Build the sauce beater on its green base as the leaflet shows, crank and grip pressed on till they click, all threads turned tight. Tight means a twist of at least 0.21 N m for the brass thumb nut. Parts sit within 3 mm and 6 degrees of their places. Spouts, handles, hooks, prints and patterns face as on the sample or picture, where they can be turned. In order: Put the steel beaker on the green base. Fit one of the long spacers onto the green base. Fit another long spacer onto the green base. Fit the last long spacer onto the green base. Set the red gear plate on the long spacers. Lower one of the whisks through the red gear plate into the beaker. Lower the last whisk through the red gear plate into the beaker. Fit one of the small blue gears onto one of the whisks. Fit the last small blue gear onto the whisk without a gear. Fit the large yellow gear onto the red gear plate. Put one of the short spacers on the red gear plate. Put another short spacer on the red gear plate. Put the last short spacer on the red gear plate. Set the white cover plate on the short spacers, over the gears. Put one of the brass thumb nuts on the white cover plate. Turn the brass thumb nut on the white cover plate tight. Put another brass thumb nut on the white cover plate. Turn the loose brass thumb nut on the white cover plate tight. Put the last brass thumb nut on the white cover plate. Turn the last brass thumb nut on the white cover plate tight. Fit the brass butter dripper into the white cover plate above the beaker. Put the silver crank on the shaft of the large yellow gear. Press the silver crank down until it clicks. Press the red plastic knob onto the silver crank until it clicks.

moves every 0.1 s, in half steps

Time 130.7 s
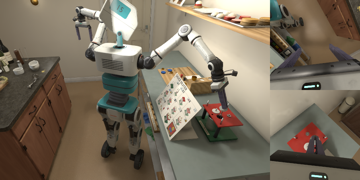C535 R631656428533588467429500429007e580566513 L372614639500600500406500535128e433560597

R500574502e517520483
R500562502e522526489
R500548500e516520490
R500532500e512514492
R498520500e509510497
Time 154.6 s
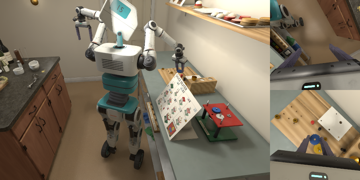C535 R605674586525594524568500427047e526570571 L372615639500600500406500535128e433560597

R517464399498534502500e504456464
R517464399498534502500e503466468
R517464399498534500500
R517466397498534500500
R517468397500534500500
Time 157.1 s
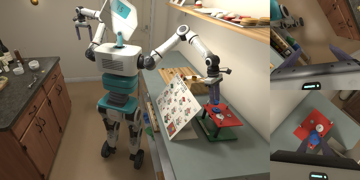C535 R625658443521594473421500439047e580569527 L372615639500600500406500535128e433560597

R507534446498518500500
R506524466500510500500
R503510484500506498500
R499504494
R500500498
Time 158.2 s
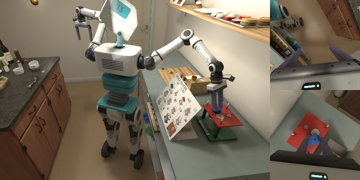C535 R626663434518594471415500448047e586575520 L372615639500600500406500535128e433560597

R517506470500514502500
R522508465500516500500
R516510474500512498500
R509512485498508498500
R505512495
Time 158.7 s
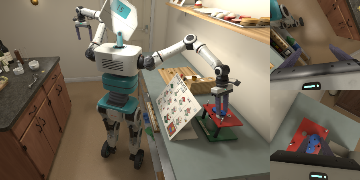C535 R630666428515594469409500458047e591582515 L372615639500600500406500535128e433560597

R502510498
R500506500
hold
hold
hold
R500508500
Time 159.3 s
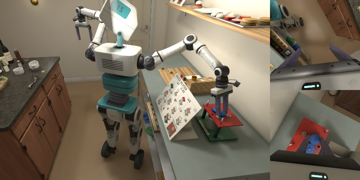C535 R630667428515594469409500458047e591582515 L372615639500600500406500535128e433560597

R498516500
R498520500
R500518500
R500510500
hold
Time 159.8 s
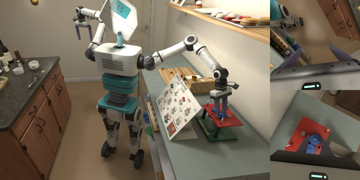C535 R630671428515594469409500458047e592583514 L372615639500600500406500535128e433560597

hold
R500502500500500500515
hold
hold
hold
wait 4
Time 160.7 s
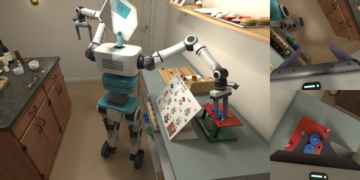C535 R630671428515594469409500458062e592583514 L372615639500600500406500535128e433560597

R500484500
R499466504
R496456522500504500500
R491456543500508500500
R484464570502514500500
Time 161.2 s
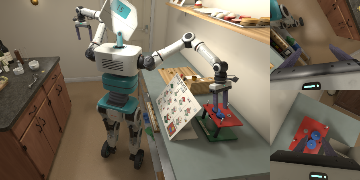C535 R629662435514594468408501462062e589580520 L372615639500600500406500535128e433560597

R479474592502518502500
R477482602500518502500
R476488606500520500500
R476494606502520500500
R477498604502520502500
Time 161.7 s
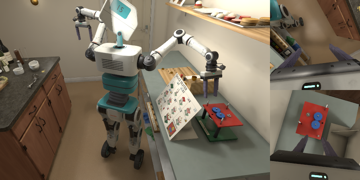C535 R622658463508594466402501479062e580581547 L372615639500600500406500535128e434560597

R477504604502520502500
R477508604502520502500e447524576
R477508604502520500500
R477508604502518500500
R476508606502518502500
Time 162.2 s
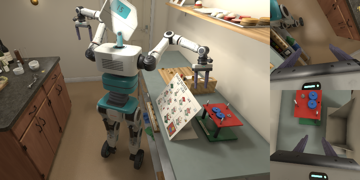C535 R616660492502594466400501497062e565589568 L372615639500600500406500535128e433560597

R476508606500520502500
R477508604500520500500
R477508604502520500500
R479508604502520500500e451518526
R479508604502520500500
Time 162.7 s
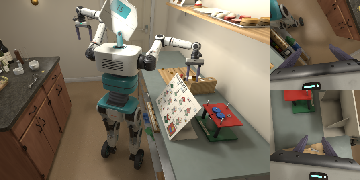C535 R609662521495594466401501517062e548598580 L372614639500600500406500535128e433560597

R477508604502520500500
R477510604502520502500
R479516604502518502500
R479524602502518500500
R480540596502518500500
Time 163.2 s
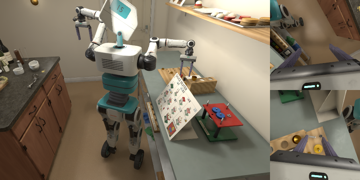C535 R603667550488594467406500534062e537605584 L372615639500600500406500535128e433560597

R481554588502518500500e483528507
R483564578502516500500e491526505
R487568567502512500500
R490554549502508500500
R493536531502506498500
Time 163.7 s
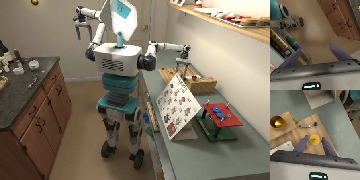C535 R599683568484594469411500545062e535613586 L372615639500600500406500535128e433560597

R498518514
hold
R502500500500500500500
hold
hold
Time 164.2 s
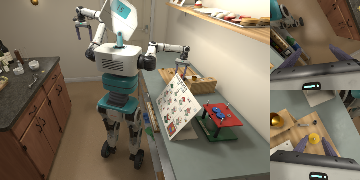C535 R599684569485594470411500546062e535614586 L372615639500600500406500535128e433560597

R500514498500500500472
R501530496
R500542498
R500548500
R500546500
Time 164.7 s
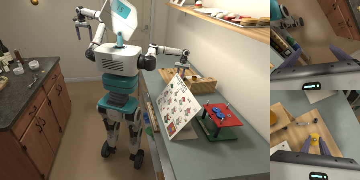C535 R599694569484594469411500546035e535619586 L372615639500600500406500535128e433560597

R500536500
R502518500
hold
R500500500
hold
R500500500500500500465
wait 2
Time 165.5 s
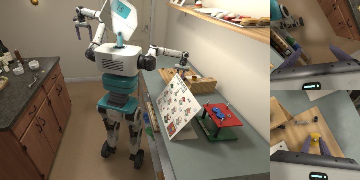C535 R599698569484594469411500546034e536622585 L372615639500600500406500535128e433560597

hold
hold
hold
hold
hold
R500482500
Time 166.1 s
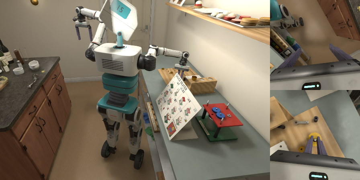C535 R599697569484594469411500546017e536622585 L372615639500600500406500535128e433560597

R500462498
R504436487500496500500
R507416473500492500500
R510404465500492500500e500448498
R513402458500492502500e505446495
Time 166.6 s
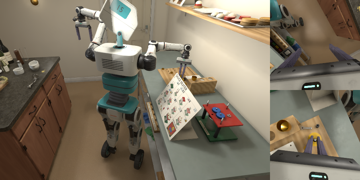C535 R601676562486594469409500541017e535612585 L372614639500600500406500535128e433560597

R514406452500490502500e512448492
R517412444498488500500e514452490
R522426431498484500500
R524442419498480500500
R528462407498478500500
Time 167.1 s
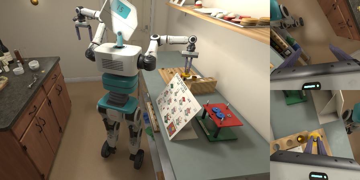C535 R607656543491594467404500527017e539599583 L372615639500600500406500535128e433560597

R533478402500478500500
R533490398500476500500
R532494396498476500500e540474478
R531494398498476500500e541470474
R533494400498476498500e546472469
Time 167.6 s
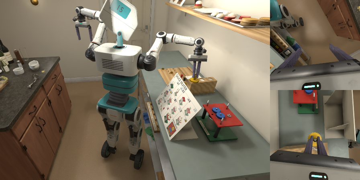C535 R615653515498594466400499504017e551592577 L372615639500600500406500535128e433560597

R533496398498476498500e549472464
R531496398498476500500
R533494400500476500500
R533494400500476498500
R533494398498474498500
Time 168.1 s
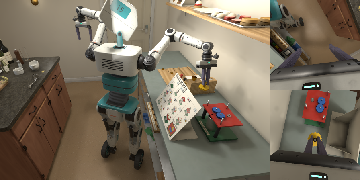C535 R624652487506594467402500482017e566583563 L372615639500600500406500535128e433560597

R533496400498474498500
R533496400498476500500
R533500400498476500500
R533506400500476498500
R533510402500476498500e536478407
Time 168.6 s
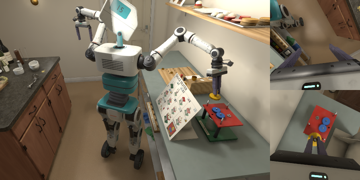C535 R633653458513594470409500459017e579576541 L372615639500600500406500535128e433560597

R530516404498478498500e532486406
R529522412498480498500
R521518435498484498500
R515510460498490498500
R507504483
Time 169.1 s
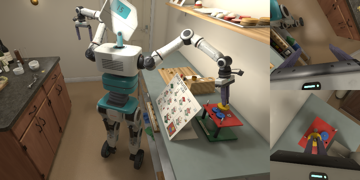C535 R639657440519594471416500446017e586575521 L372615639500600500406500535128e433560597

R503500494500498500500
hold
R500500500
hold
hold
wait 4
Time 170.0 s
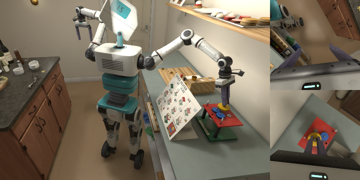C535 R639657440519594472416500446017e586575519 L372615639500600500406500535128e433560597

R508502489
R516506476
R524512464
R528514456
R522516463498498500500
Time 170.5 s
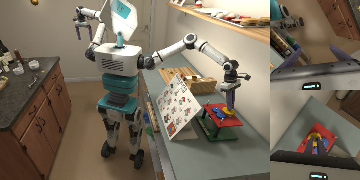C535 R644660431518594472416500446017e590579512 L372615639500600500406500535128e433560597

R513516480
R505512493
R502508498
R500508500
hold
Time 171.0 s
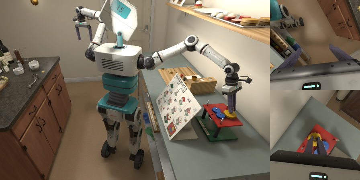C535 R646663430519594471416500445017e591582509 L372615639500600500406500535128e433560597

hold
hold
R500504500
R500510500
hold
hold
